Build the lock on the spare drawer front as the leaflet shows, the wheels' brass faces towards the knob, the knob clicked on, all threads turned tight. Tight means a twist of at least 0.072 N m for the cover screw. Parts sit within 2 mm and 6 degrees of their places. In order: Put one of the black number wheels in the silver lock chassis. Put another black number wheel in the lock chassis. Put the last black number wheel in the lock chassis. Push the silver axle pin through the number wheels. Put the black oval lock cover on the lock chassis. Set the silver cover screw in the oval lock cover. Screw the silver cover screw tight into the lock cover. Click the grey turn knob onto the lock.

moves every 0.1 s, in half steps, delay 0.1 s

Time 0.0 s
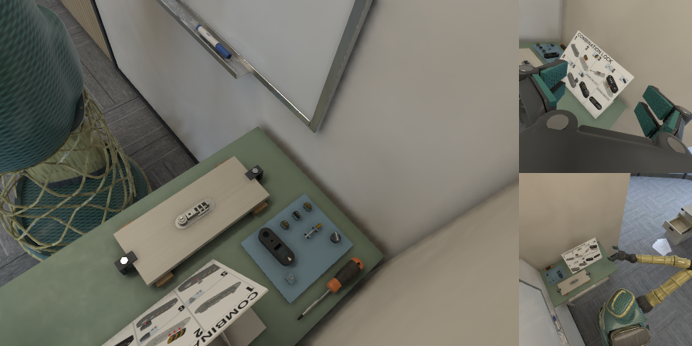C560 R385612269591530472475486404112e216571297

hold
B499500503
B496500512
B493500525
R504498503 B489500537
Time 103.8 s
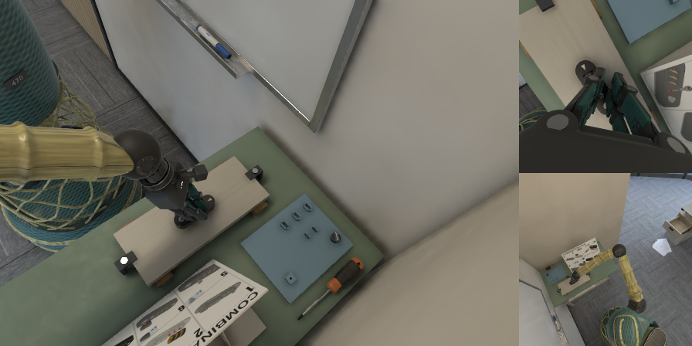C560 R479683329537593501502500400014e365569281

R499498510500436500500
R497502510500436500500
R497502508500434500500
R495502505500432500500
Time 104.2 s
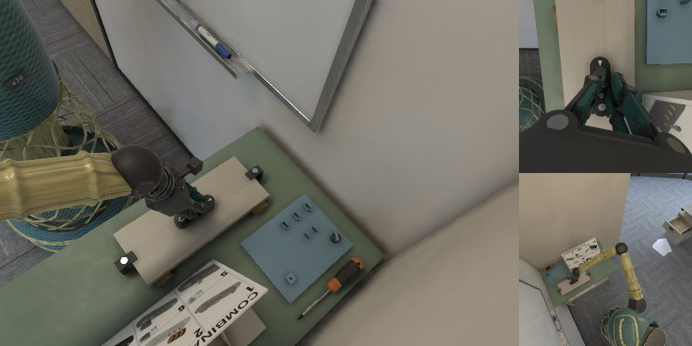C560 R479682331532593518550500413014e361585269

R493502507502432500500
R495500507502444500500
R497500504500460500500
R497500504500478500500
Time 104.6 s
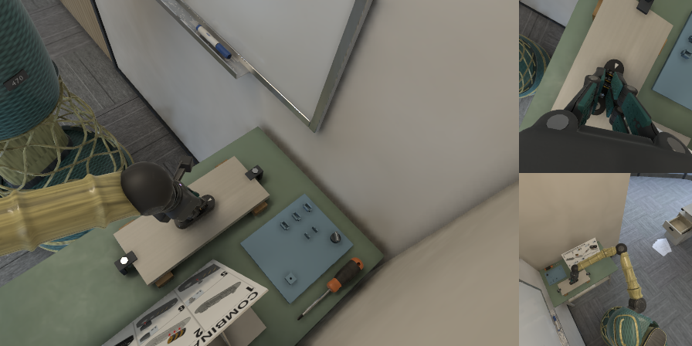C560 R478682332521593531583500444014e362598263

hold
R500500502
hold
hold
hold
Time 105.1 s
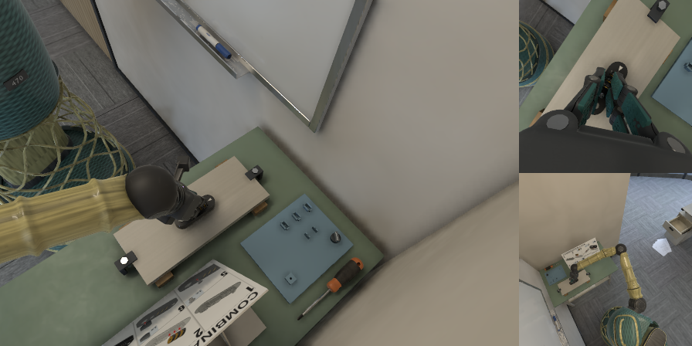C560 R478683332519593533586500449014e362599263

R502500500500506498500
R502502500500510498500
R500502500500508500500
R500502500
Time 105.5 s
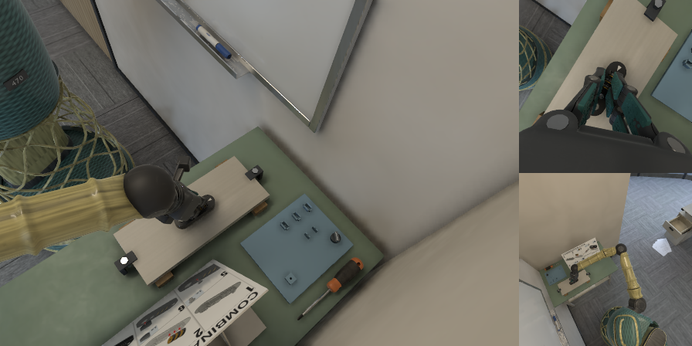C560 R478683332521593532584500445014e362598263

hold
R500502500500500500493
R500502500500500500493
R500502500500500500493
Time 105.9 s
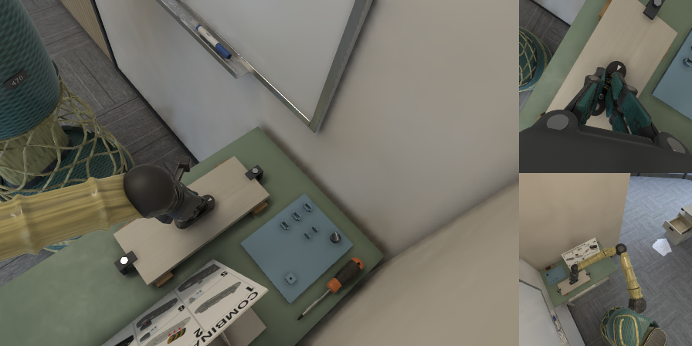C560 R478683332521593532583500445008e362598263

hold
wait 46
R502502502500502500500
R502504500500514500500
R504506499500526500500
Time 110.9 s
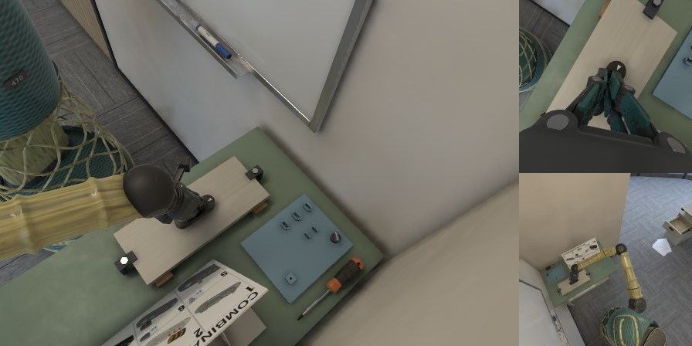C560 R478683332522593531581500441008e362596263

R504506499500532500500
R505506497500532500500
R505506497500532500500e501464518
R505506497500534500500
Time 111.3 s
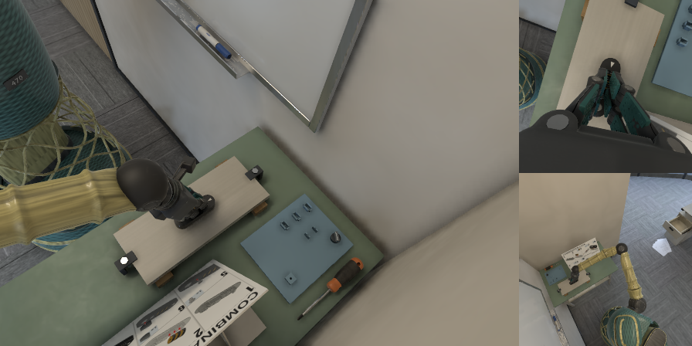C560 R479683332529593524564500423008e361589266

R505506497500534500500
R503506496502534500500
R503506494502534500500
R503506494500532500500
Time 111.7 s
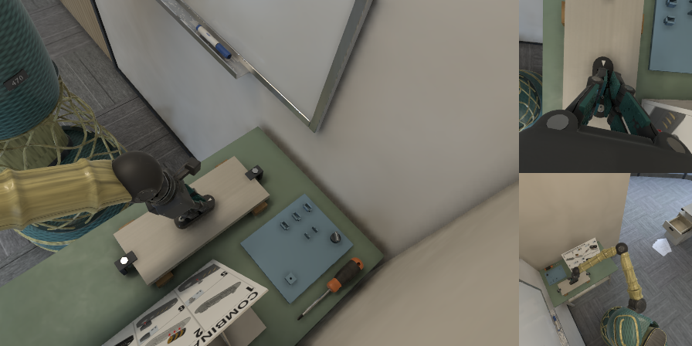C560 R479683331534592517543500410008e362581271

R503506496500532500500
R503506494500534500500
R501506494500534500500
R501506494500534502500
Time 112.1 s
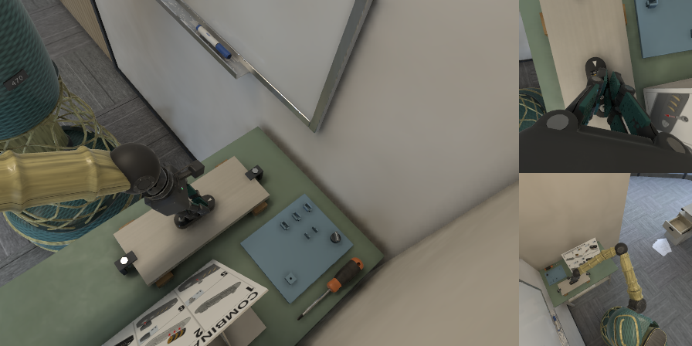C560 R480683330538592507519500402008e364573278

R501506494500534502500
R501506496500534500500
R501506496500532500500e518462543
R501506496500530500500
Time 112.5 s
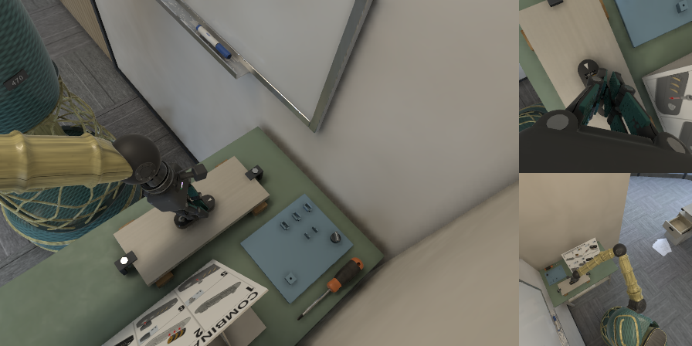C560 R480683329538592498494500400008e367565287

R501506496500520500500
R500504498500508500507
R500500498
R500496500
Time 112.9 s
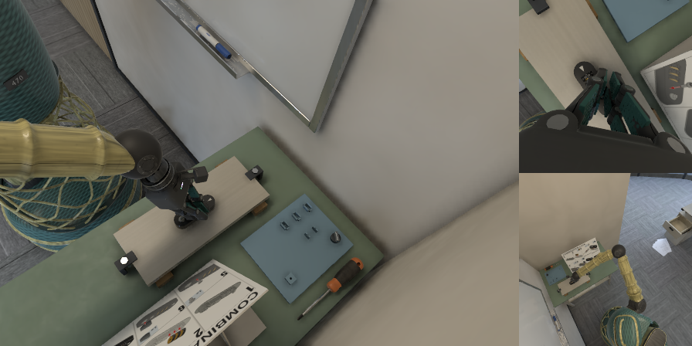C560 R480683328537593495485500401015e368562290

hold
hold
hold
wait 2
R502490500
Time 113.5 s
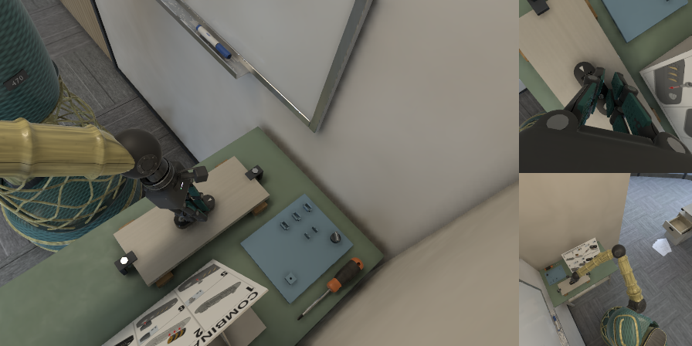C560 R480683328538592494485500401015e368562290

R510480499500500498507
R535478497499504494500
R565480495495508489518
R598492494492510483500
